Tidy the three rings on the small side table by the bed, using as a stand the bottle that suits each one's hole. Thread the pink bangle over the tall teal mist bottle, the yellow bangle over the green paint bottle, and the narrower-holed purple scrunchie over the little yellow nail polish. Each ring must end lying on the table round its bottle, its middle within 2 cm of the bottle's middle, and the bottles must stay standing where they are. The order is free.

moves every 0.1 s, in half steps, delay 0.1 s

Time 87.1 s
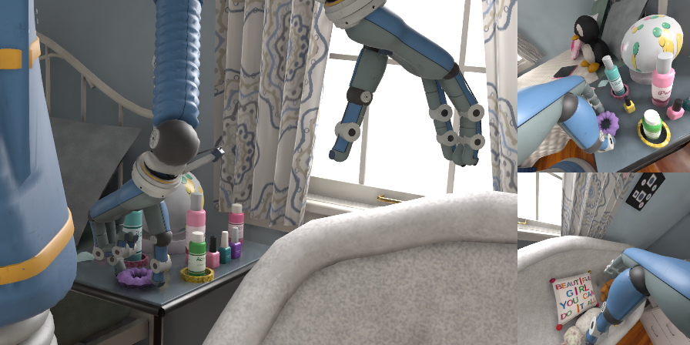C513 R558559567500600500597500525154t526483696i537667699m507668700r478668694e520425469 L449640646510599508584496446043t527474698i527378700m511430616r482435603e455480665

Li500503500r500499498
Lt500497500i500502500m500499500r500499500
Lt500498500r500500502
Lm500500502
L499496498500498500500m500500503r500501502
L499492498500496500500r500501502
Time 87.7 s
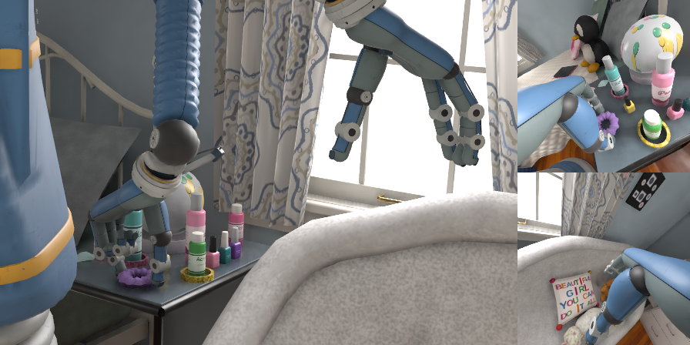C513 R558559567500600500597500525154t526483696i537667699m507668700r478668694e520425469 L449640646510599508584496446042t527473698i526379700m511430613r482434601e455480665

L499486498500490500500i500501500m500500502
L499476498500484500500r500500502
L500468500500476500500m500500501
L501458502500468500500t499499500m500500501
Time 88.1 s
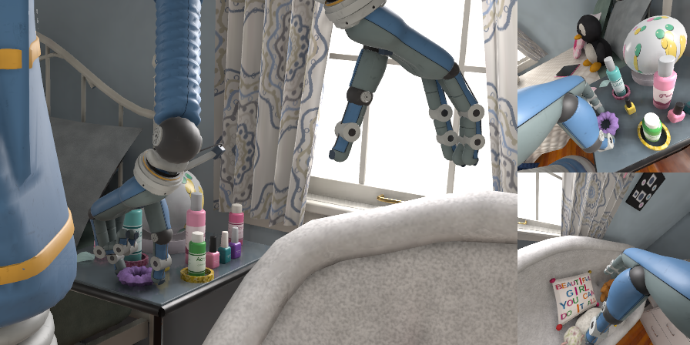C513 R558559567500600500597500525154t526483696i537667699m507668700r478668694e520425469 L449638646509599509587496450042t527472698i526379700m511430616r482435603e454478666

L504450505500462500500
L504446509500458500500m500500501
L508446517500456500500
L510448520500454500500
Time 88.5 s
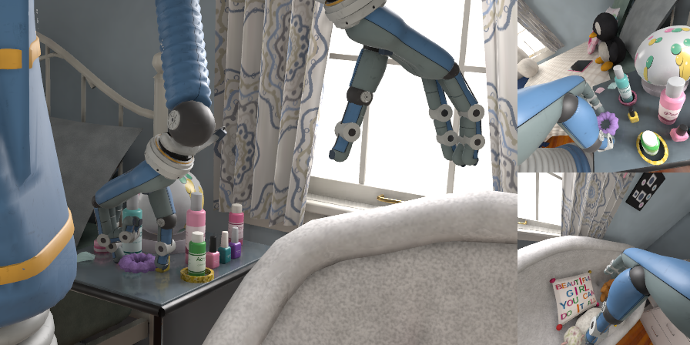C513 R558559567500600500597500525154t526483696i537667699m507668700r478668694e520425469 L449631647507599510595496469042t526472698i526379700m511430617r482435604e448473670

L514452525500454500500e446484528
L516456528500456500500
L514464532501460502500
L515472529500466500500
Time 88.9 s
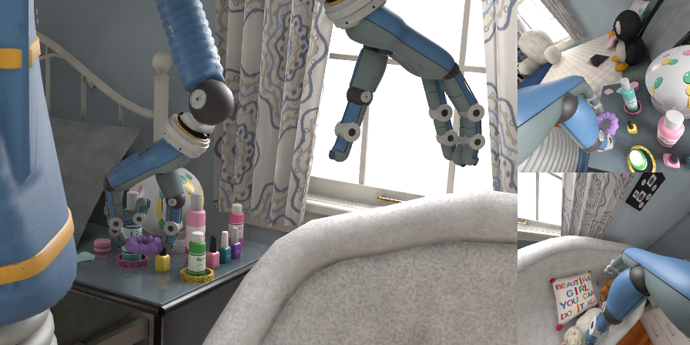C513 R558559567500600500597500525154t526483696i537667699m507668700r478668694e520425469 L451623651504599512600496495041t526472698i526379700m511430617r482435604e439468675

L510480523503474500500
L508486517502482499500t501499500
L504492509502490499500
hold
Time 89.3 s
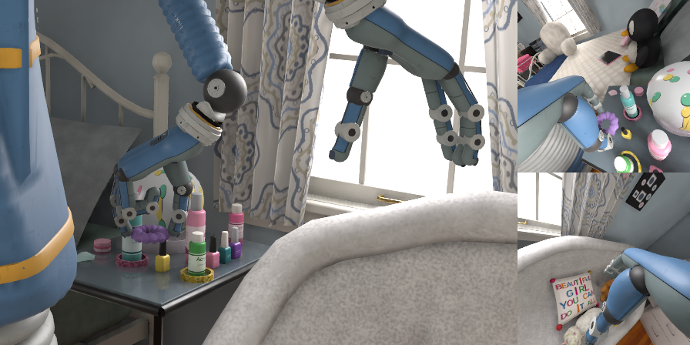C513 R558559568500600500597500525154t526483696i537667699m507668700r478668694e520425469 L453619656502599512599497512041t526472698i526379700m511430617r482435604e433467678

hold
hold
hold
L502496506
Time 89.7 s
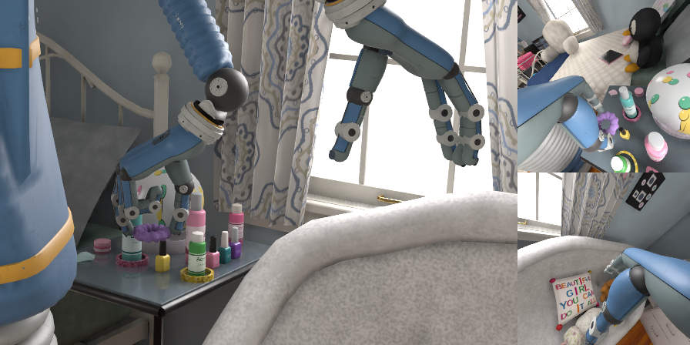C513 R558559567500600500597500525154t526483696i537667699m507668700r478668694e520425469 L454619657502599512599497515041t527472699i526379700m511430617r482435604e433467678

L508496517
L513496528
L517498535
L519508541503502500500
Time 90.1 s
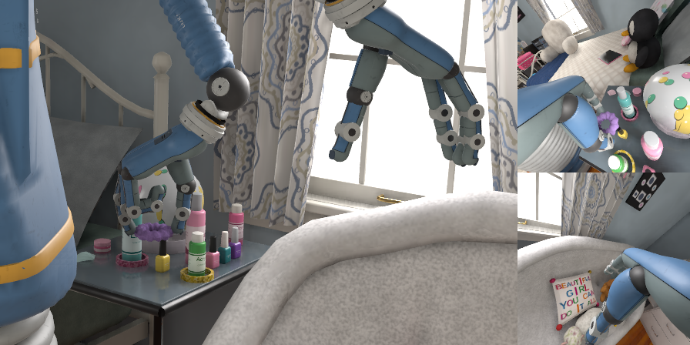C513 R558559567500600500597500525154t526483696i537667699m507668700r478668694e520425469 L455619659502599512599497514041t527472699i526379700m511430617r482435604e432467678

L517520539
L513534528
L507540512
L500540500
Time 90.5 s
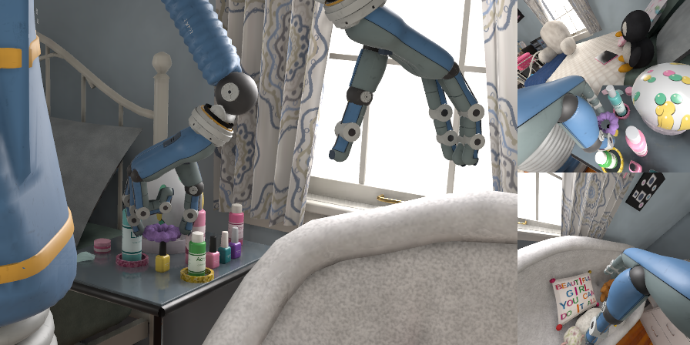C513 R558559567500600500597500525154t526483696i537667699m507668700r478668694e520425469 L458623666501599513599497514041t527472699i526379700m511430617r482435604e435469677

L498534497
L498522497500500497500
L498512497
L499504498
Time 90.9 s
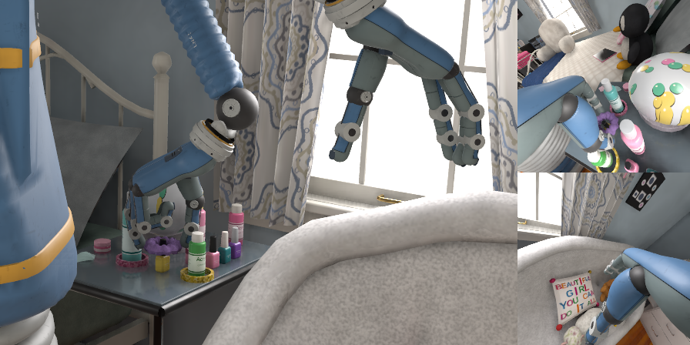C513 R558559567500600500597500525154t526483696i537667699m507668700r478668694e520425469 L458629666501599513599497514041t527472699i526379700m511430617r482435604e438473676

hold
hold
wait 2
Lt500500499i500501500
Lt500501500i500499500
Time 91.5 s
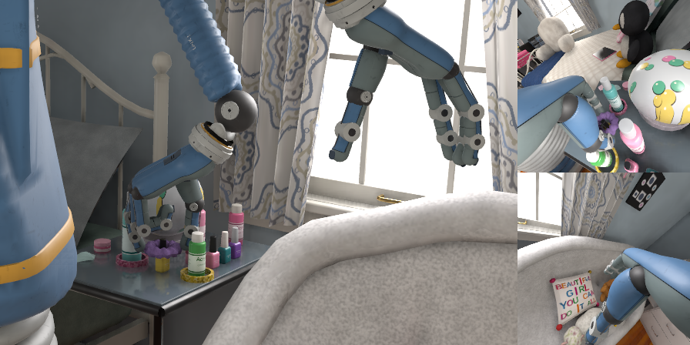C513 R558559567500600500597500525154t526483696i537667699m507668700r478668694e520425469 L458630666502599513599496514041t527472699i526379700m511430617r482435604e438474676

Lt500503500i500497500
Lt500504500i500496500
Lt500506500i500495500
Lm500500501r500500501
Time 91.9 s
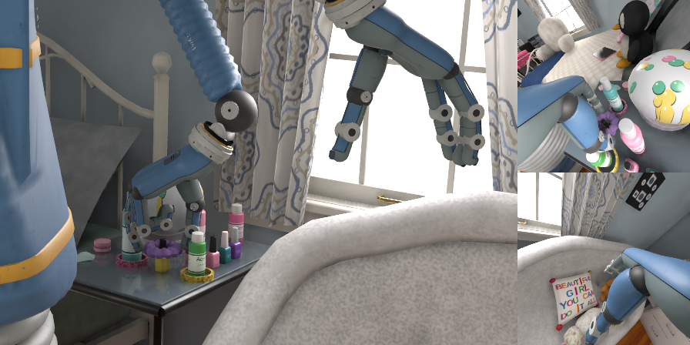C513 R558559567500600500597500525154t526483696i537667699m507668700r478668694e520425469 L458630666502599513599496514045t526475698i526376700m511430617r482435604e438474676

Lt500502500m500500502r500500502
Lt500499500
hold
Lm500500501r500500501
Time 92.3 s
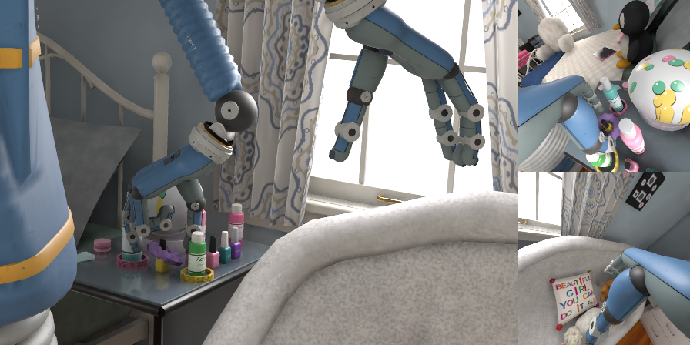C513 R558559567500600500597500525154t526483696i537667699m507668700r478668694e520425469 L458630666502599513599496514051t526478698i526373700m511430619r482435606e438474676

hold
hold
hold
hold
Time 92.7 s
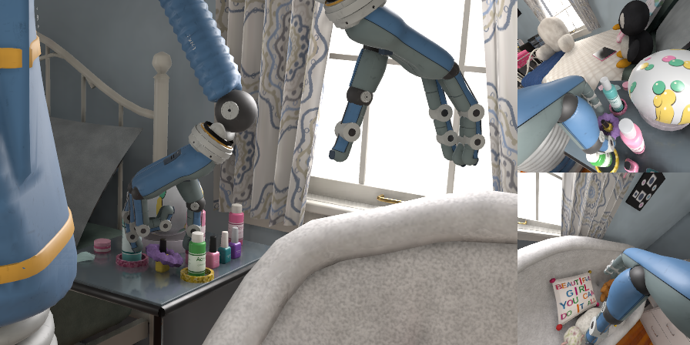C513 R558559567500600500597500525154t526483696i537667699m507668700r478668694e520425469 L458630666502599513599496514050t526478698i526373700m511430619r482435606e438474676

hold
Lt500499500i500501500
L499490498t500496500i500504500m500500498r500500498
L498486497t500497500i500503500m500499500r500501500
L498482497t500496500i500503500m500500499r500500499
L498484497t500499500i500501500m500500501r500500501
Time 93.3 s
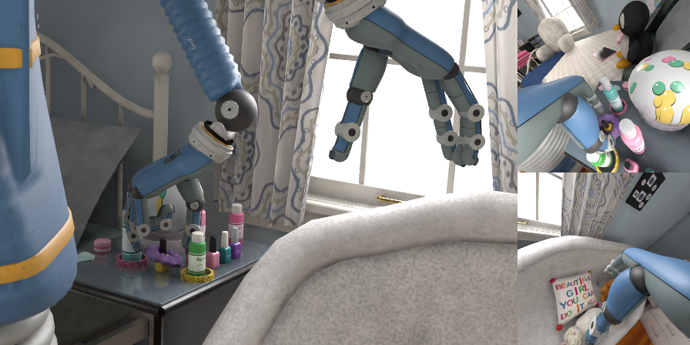C513 R558559567500600500597500525154t526483696i537667699m507668700r478668694e520425469 L458630666502599513599496514046t527475698i526376700m511430618r482435606e438473676

hold
hold
hold
L498496497t500491500i500508500
Lt500487500i501513500
